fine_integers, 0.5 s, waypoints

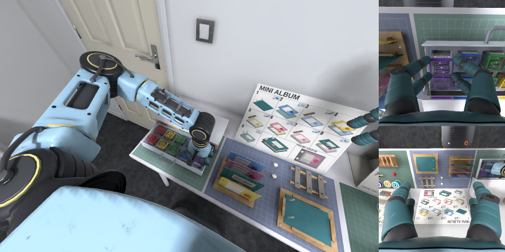R 357 -221 1231, 0 0 -100, 0 100 0, 112, tips 19 -66 131, 19 66 131, -19 66 131, -19 -66 131. L 357 111 863, -1 0 -100, 1 100 0, 39, tips 19 27 130, 19 -28 131, -19 -27 131, -19 27 131. Base. Head 27 52. Camera 121 34 1403, 55 28 -79, 45 -89 0
35670,-22064,123144,2,-31400,15,11170,1857,-6587,13115,1857,6577,13118,-1857,6577,13118,-1857,-6573,13120,35670,11078,86311,-99,-31352,-60,3886,1931,2724,13037,1857,-2781,13074,-1857,-2714,13060,-1857,2723,13058,0,0,0,4699,9075

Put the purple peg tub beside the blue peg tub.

35622,-22091,123150,1,-31413,13,11170,1857,-6583,13117,1857,6567,13123,-1857,6567,13123,-1857,-6567,13123,35637,11119,85215,-65,-31393,-18,2395,1901,1581,12727,1857,-870,12500,-1857,-829,12485,-1857,874,12522,7,1,-1,4699,9068
